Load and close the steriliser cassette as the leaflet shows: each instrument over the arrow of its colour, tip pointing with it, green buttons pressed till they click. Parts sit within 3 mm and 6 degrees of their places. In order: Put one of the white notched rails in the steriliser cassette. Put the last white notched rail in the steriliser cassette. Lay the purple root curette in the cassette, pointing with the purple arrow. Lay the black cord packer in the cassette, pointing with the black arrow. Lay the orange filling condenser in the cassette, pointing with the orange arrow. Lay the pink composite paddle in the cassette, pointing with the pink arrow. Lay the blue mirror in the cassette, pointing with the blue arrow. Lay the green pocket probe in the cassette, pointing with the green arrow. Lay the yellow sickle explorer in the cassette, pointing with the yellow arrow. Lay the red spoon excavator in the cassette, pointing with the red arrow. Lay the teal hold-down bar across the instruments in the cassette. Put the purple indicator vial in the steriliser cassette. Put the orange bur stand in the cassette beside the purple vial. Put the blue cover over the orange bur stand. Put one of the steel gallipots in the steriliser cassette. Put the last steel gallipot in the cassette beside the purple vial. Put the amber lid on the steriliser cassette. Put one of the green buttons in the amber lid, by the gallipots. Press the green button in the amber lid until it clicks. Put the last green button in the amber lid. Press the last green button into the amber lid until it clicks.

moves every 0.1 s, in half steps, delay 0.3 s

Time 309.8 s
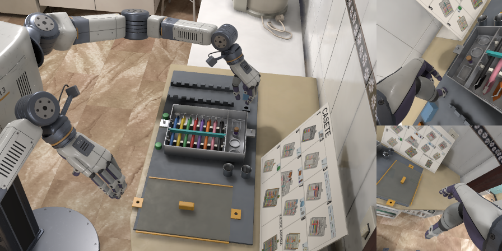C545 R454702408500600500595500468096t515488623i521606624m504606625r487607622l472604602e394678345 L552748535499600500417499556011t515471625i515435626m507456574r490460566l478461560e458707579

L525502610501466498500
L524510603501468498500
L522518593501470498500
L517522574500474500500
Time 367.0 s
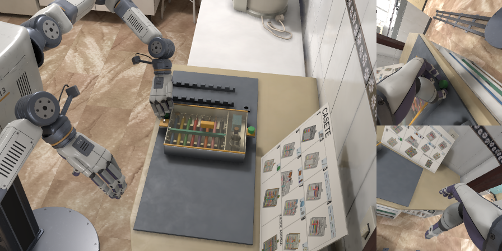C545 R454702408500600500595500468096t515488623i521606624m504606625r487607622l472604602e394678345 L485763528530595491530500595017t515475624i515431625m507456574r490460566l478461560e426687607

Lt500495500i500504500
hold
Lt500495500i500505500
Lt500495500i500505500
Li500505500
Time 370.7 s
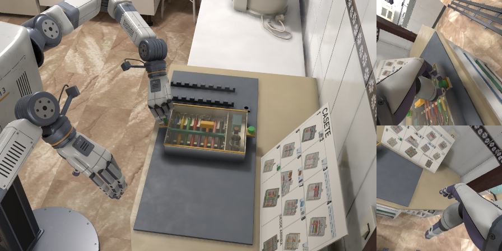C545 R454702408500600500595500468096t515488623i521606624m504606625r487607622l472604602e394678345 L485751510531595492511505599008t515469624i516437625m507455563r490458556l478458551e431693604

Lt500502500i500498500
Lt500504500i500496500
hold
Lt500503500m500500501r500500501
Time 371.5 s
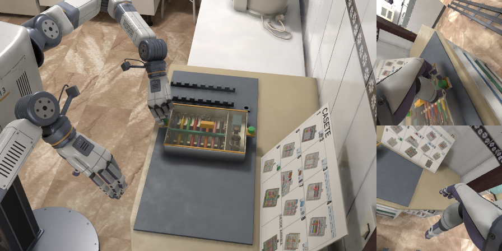C545 R454702408500600500595500468096t515488623i521606624m504606625r487607622l472604602e394678345 L485751510531595492511505599015t515473624i516433626m507455563r490458556l478458551e431693604

Lm499501505r500500502l501502503
Ll501501503
Lm500500502r500500502
Lr500500502
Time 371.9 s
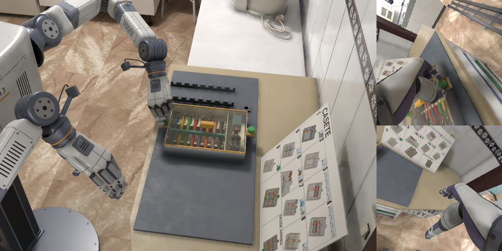C545 R454702408500600500595500468096t515488623i521606624m504606625r487607622l472604602e394678345 L485751510531595492511505599015t515474624i515432626m506456571r490460562l478461556e431693604

L500494500r500500502l500500501
L500486500r500500502l500500501
L500478504l500500501
L500480511
L501486522
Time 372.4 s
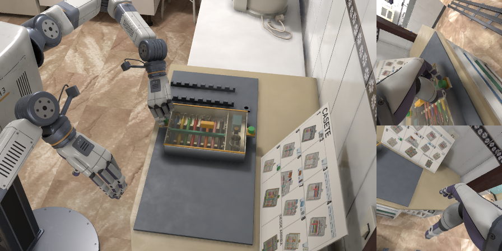C545 R454702408500600500595500468096t515488623i521606624m504606625r487607622l472604602e394678345 L485751510531595492511505599014t515474624i515432626m506457574r490460565l479461558e431693604

L500496533
L501504527
L501508513
L501510503
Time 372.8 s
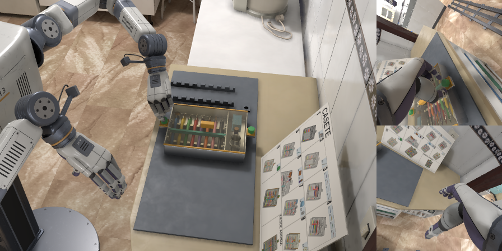C545 R454702408500600500595500468096t515488623i521606624m504606625r487607622l472604602e394678345 L485747512531595492511505599014t515474624i515432626m506457574r490460566l478461559e429690605

L500514500
L500518500
L499522502i500499500
L501520503502500501500
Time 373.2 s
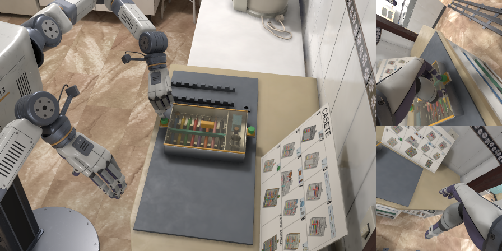C545 R454702408500600500595500468096t515488623i521606624m504606625r487607622l472604602e394678345 L485748516531595492511505599014t515474624i515432625m506457574r490460566l478461559e427687606

hold
Li500498501
hold
hold
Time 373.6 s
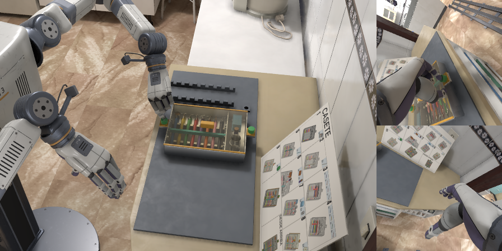C545 R453702408500600500595500468096t515488623i521606624m504606625r487607622l472604602e394678345 L485748515533594490511506599014t515474624i515433625m506456574r490460566l478461559e427687606

L501492503t500510500i501486501
L501462503t500517500i501476500
L503422499
L498398499i500493500
L496388505i499503500
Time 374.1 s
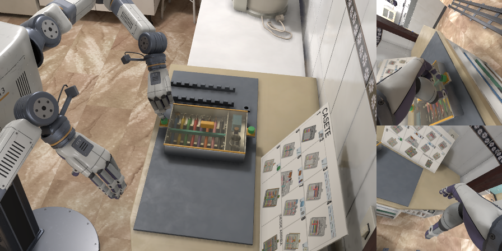C545 R454702408500600500595500468096t515488623i521606624m504606625r487607622l472604602e394678345 L485747516532594491511506599023t515479624i515425626m506456574r490460566l478461559e427686607

L494394513
L492412533e466468511
L486436551e448456514
L483464556
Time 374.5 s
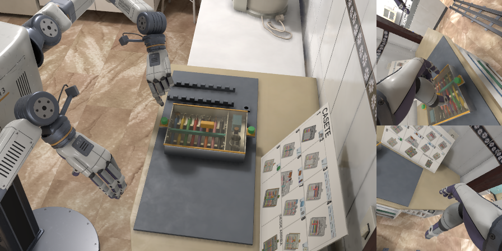C545 R454702408500600500595500468096t515488623i521606624m504606625r487607622l472604602e394678345 L485727516532594492511505599041t515491624i515414625m506456574r490460566l478461559e425683607

L485486548
L494498528
L500500511
L502502501
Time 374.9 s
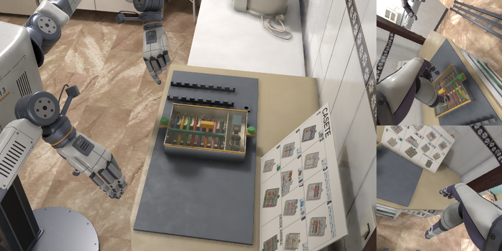C545 R454702408500600500595500468096t515488623i521606624m504606625r487607622l472604602e394678345 L482716526532594492511505599040t515491624i515415625m506456574r490460566l478461559e416675610

hold
hold
hold
hold
